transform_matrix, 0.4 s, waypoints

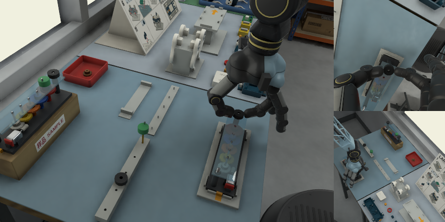R 529 58 66, 1 0 -100, -95 -31 -1, 23, tips 0 -25 158, 30 94 176, 0 21 160, -30 94 177. Camera 595 589 502, 15 -74 -66, -96 -26 8
matrix: 0.307 -0.952 0.010 0.529 -0.952 -0.307 -0.001 0.058 0.004 -0.009 -1.000 0.066; gripper: 0.023; thumb: 0.000 -0.025 0.158; index: 0.030 0.094 0.176; middle: 0.000 0.021 0.160; ring: -0.030 0.094 0.177

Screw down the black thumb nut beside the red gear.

matrix: 0.931 -0.365 0.007 0.530 -0.365 -0.931 0.005 0.057 0.004 -0.007 -1.000 0.066; gripper: 0.035; thumb: 0.000 -0.030 0.158; index: 0.030 0.117 0.163; middle: 0.000 0.027 0.160; ring: -0.030 0.117 0.163
